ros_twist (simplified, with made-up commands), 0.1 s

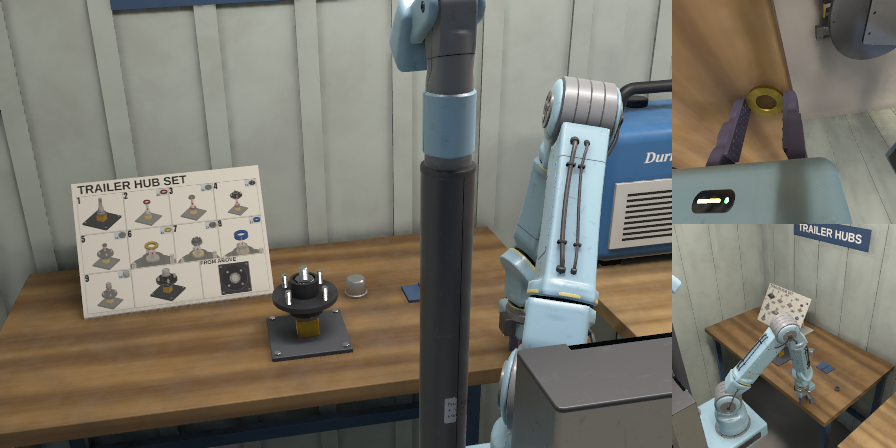R 401 -115 13, 0 0 -100, -100 1 0, 35. Base. Camera -688 385 791, 91 -13 -39, -16 -99 -4

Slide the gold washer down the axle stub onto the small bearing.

twist: {linear: {x: 0.000, y: 0.000, z: 0.000}, angular: {x: 0.00, y: 0.00, z: 0.00}}
gripper: {position: 0.000}
cmd_vel: {linear: {x: 0.000, y: 0.000}, angular: {z: 0.00}}
